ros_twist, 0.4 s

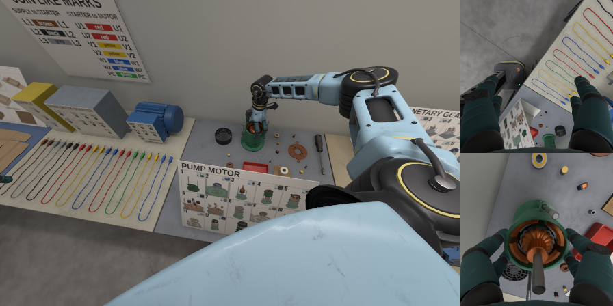R 525 -362 108, -1 0 -100, -99 12 1, 81, tips 19 -48 131, 19 49 131, -19 49 131, -19 -48 131. L 400 381 354, 0 0 -100, 100 0 0, 112, tips 19 66 131, 19 -66 131, -19 -66 131, -19 66 131. Base. Head -26 57. Camera 119 -32 684, 48 -23 -84, -43 -90 0

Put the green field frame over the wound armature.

right_twist: {linear: {x: -0.001, y: 0.000, z: -0.005}, angular: {x: 0.00, y: 0.00, z: 0.00}}
right_gripper: {position: 0.066}
right_thumb: {thumb_x: 0.000, thumb_y: 0.000, thumb_z: 0.000}
right_index: {index_x: 0.000, index_y: 0.000, index_z: -0.002}
right_middle: {middle_x: 0.003, middle_y: 0.000, middle_z: -0.002}
right_ring: {ring_x: 0.003, ring_y: 0.000, ring_z: -0.002}
left_twist: {linear: {x: 0.000, y: 0.000, z: 0.000}, angular: {x: 0.00, y: 0.00, z: 0.00}}
left_gripper: {position: 0.112}
left_thumb: {thumb_x: 0.000, thumb_y: 0.000, thumb_z: 0.000}
left_index: {index_x: 0.000, index_y: 0.000, index_z: 0.000}
left_middle: {middle_x: 0.000, middle_y: 0.000, middle_z: 0.000}
left_ring: {ring_x: 0.000, ring_y: 0.000, ring_z: 0.000}
cmd_vel: {linear: {x: 0.000, y: 0.000}, angular: {z: 0.000}}
head: {pan: 0.00, tilt: 0.00}
